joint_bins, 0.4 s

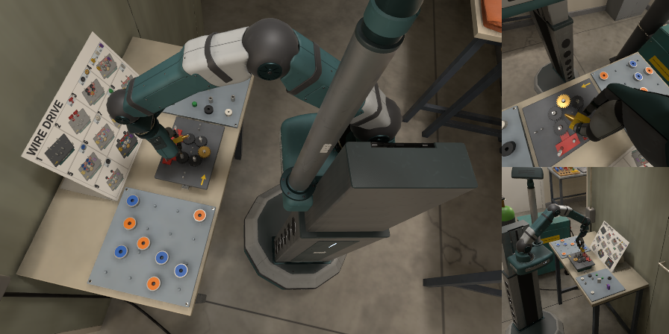R joints -88 46 82 68 -102, 111 499 1008, 59 -13 -80, -79 -30 -53, 3, tips 16 34 124, 16 59 126, 6 44 68. Torso joints 728. Base. Camera -324 330 1827, 39 -5 -92, -2 -100 5

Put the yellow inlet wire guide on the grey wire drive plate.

124 130 125 137 111 0 128 128 128 128 128 128 128 128 128 128 128 128 128
